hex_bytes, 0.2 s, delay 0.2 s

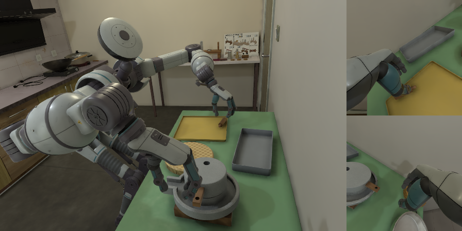R -38 400 449, 1 100 0, 96 -1 -27, 37, tips 21 29 153, 30 87 154, 5 87 155. L 222 586 1216, -5 99 -11, -87 1 50, 46, tips 21 -23 153, 30 -89 154, 6 -90 155. Camera 678, -4 42 91, 99 10 0

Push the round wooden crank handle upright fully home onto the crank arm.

8007FE800800800800AF680080080080080080080080080076B82086D80E7E37F19EB800800800800800800800800800
